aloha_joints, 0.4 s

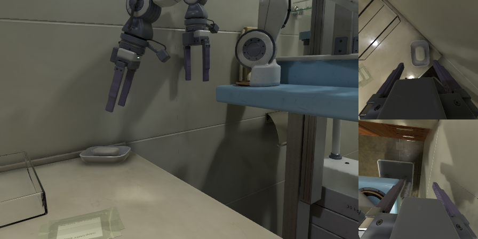R joints 57 -18 147 0 51 -57, 381 -337 205, 0 0 -100, 0 -100 0, 80. L joints -54 47 70 -6 44 17, 664 -304 152, 26 -22 -94, -65 -76 0, 80. Torso joints 680. Camera 919 361 248, -55 -81 -20, -83 56 -3
[-0.935, 0.813, 1.223, -0.112, 0.764, 0.296, 1.00, 0.987, -0.309, 2.560, 0.000, 0.893, -0.987, 1.00, 0.680]

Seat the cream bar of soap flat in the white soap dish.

done
